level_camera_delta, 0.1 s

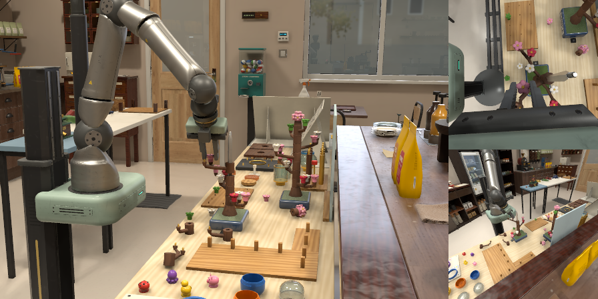R -39 311 1479, 9 90 42, 98 0 -20, 25. Camera 526, 0 19 98, 100 0 0

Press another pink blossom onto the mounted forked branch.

R500502500500500500475
